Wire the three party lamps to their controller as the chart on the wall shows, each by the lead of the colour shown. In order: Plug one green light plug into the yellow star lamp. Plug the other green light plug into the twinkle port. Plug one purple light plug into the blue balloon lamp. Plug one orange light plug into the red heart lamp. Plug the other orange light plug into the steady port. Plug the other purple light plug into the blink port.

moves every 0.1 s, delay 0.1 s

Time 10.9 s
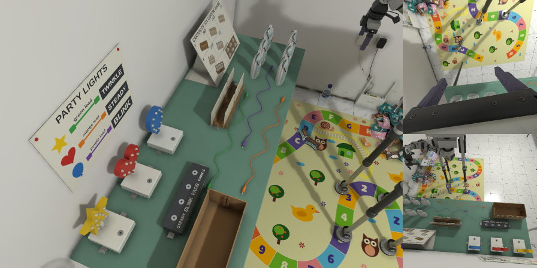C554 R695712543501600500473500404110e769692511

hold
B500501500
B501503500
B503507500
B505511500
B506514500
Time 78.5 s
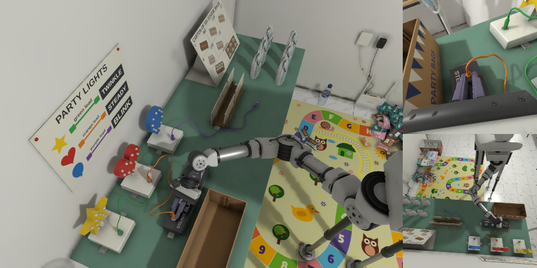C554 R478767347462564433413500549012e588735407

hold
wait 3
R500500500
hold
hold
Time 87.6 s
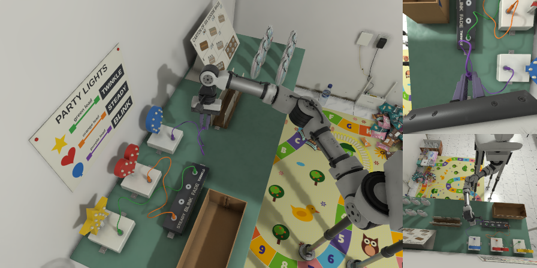C554 R500734426492593465402498518012e588693413

R443501463481513504500e456512474
R447502458482515505500e472513482
R457500451484516506500e498518499
R470500442485516506500e520523515
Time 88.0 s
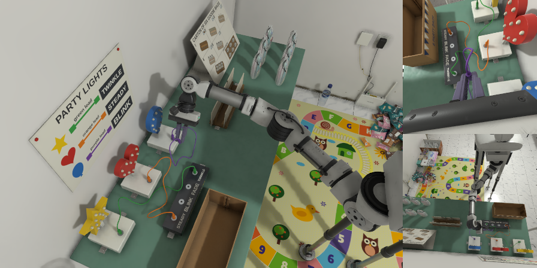C554 R478735407476580445407499538012e575700405

R492499443488515506500e537524525
R516499452490512505500e550524528
R532501460492509504500e557522526
R538515466494507504500
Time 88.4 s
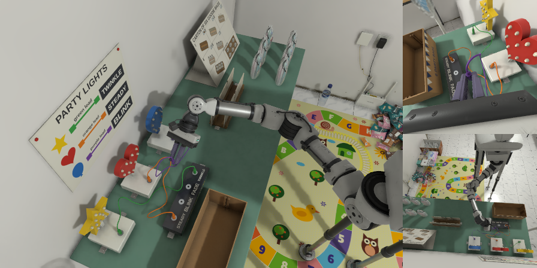C554 R479735387462570440415499553012e587707413

R538534472495506503500
R528542482496504502500
R516542491498502501500e521526500
R507533496e509516498
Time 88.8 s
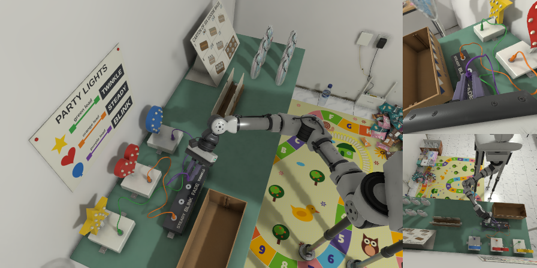C554 R492749377455564438419500559011e607720419

R504521498e505508499
R502510500e502506499
Re501501500
hold
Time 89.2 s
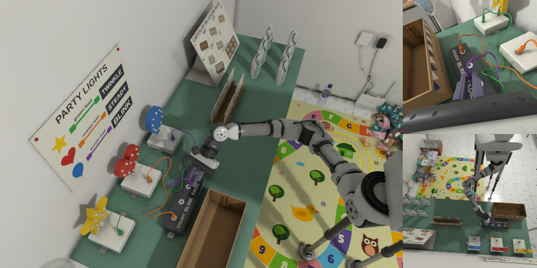C554 R494756376454564438419499559011e610725418

hold
hold
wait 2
R497501495
R493502489
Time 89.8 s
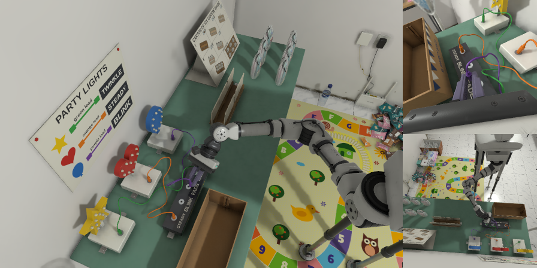C554 R493756375454564439419499559011e610725418

R488504484
R486505481
R486507481
R488508483
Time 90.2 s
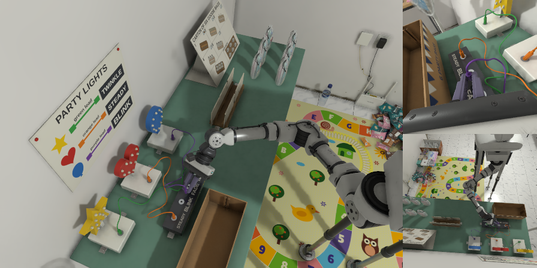C554 R488759368455565439419499559012e604726417

R491508488
R494508492
R497507496
R499507498
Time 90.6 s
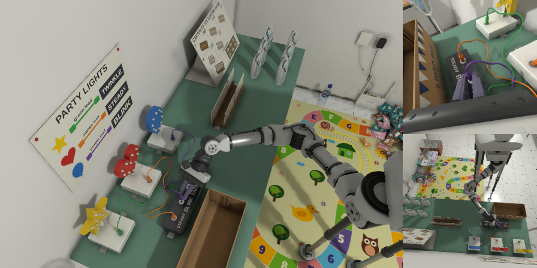C554 R485762364454564439419499559012e601728415

R500507500500500499500e500499500
R500507500
R500507500
R500509500
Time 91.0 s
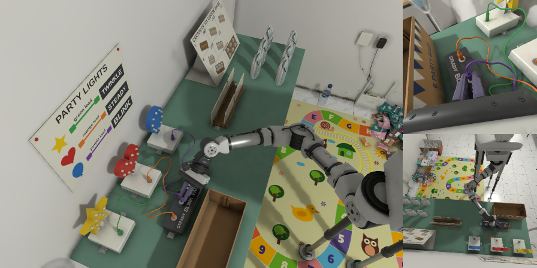C554 R485765364454564438419500559012e601728415

R501512501
R501514501
hold
R501509500
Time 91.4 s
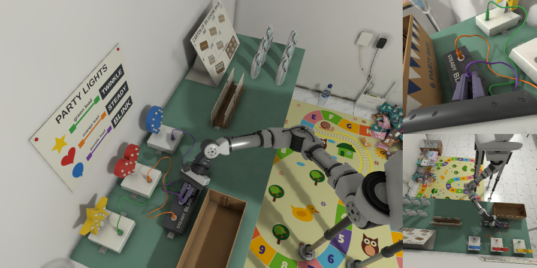C554 R485767364454563438419499559012e601730415

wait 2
R501505501
R501502501
R501500501
R501499501
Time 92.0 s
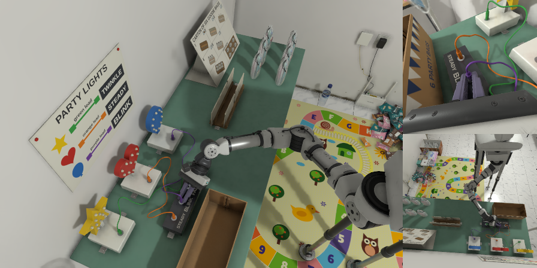C554 R485767364454564438419500559012e601730415

R501498501
hold
hold
R500500500
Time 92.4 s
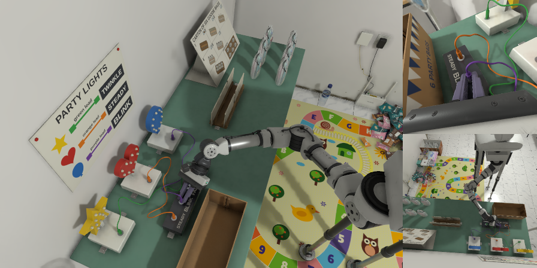C554 R485767364455565439419500559012e600729415

hold
hold
hold
R500500500500500500517
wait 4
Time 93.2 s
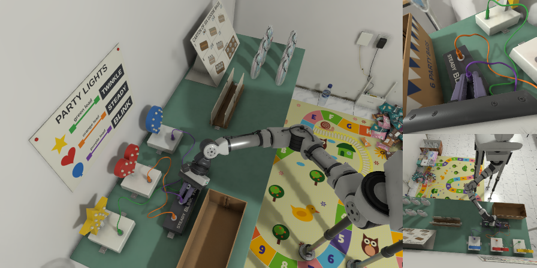C554 R485767364455565439419500559023e600729415

hold
R502498502
R505493506
R509486512
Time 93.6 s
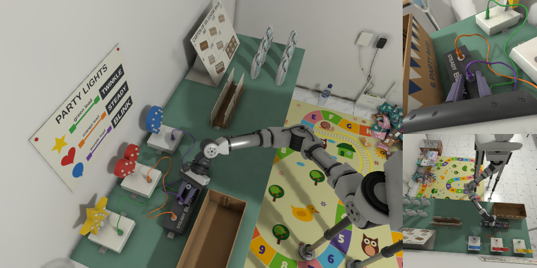C554 R486765365455565439419500559029e601729415

R514478520
R519469525503500498500
R519461525510500493500e510455512
R517456521514500489500e499441509
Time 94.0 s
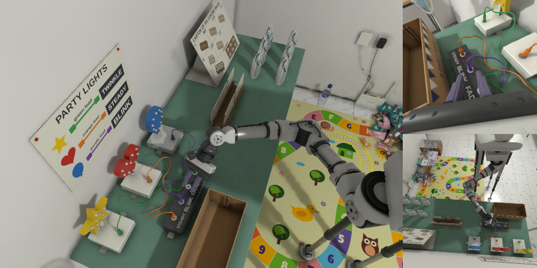C554 R492755373456568441420500560029e606725418

R514454517516500488500
R510456513515499488500
R507461509513499490500e487452494
R505468506509500494500e494465495
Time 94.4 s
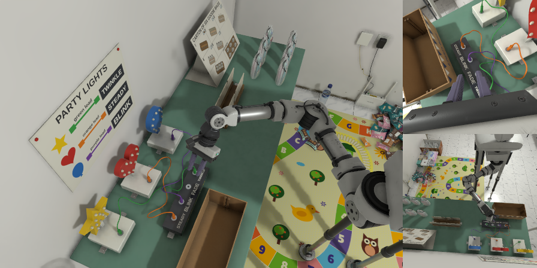C554 R497736380469586458419500559029e604700420

R504479505504500497500e499479497
R502488503e498489498
R501496501e498496499
hold
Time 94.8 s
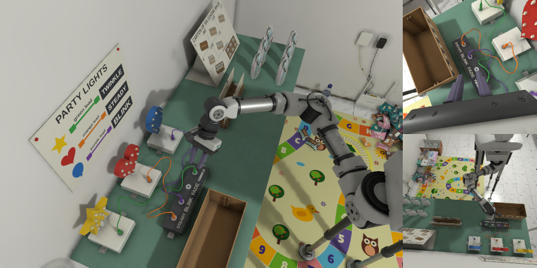C554 R498728382473589463419500559029e602689418

hold
R500500500
hold
hold
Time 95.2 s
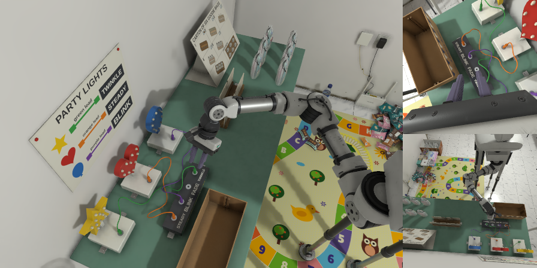C554 R499728382473589463419500559029e602689418

hold
hold
hold
hold
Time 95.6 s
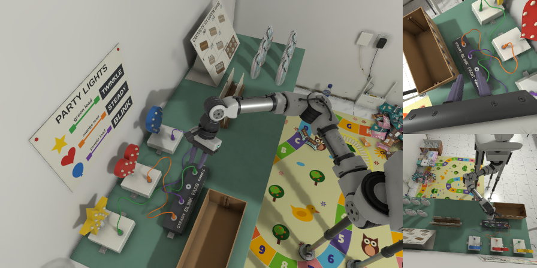C554 R499728382473589463419500559029e603689418

done
